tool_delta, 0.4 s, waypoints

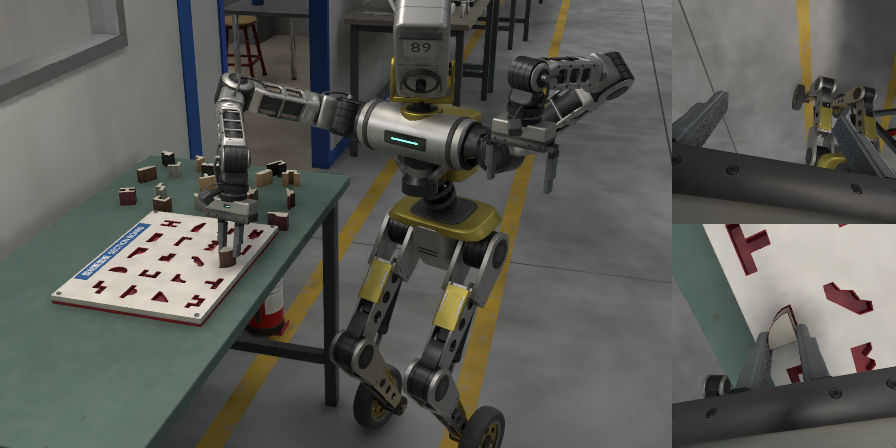R -247 854 1683, -9 98 -19, -91 0 41, 26. L 352 613 1503, 0 100 0, -80 0 60, 110. Base. Camera 907, 0 42 91, 100 1 0

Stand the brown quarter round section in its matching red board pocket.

R498500511500500500474
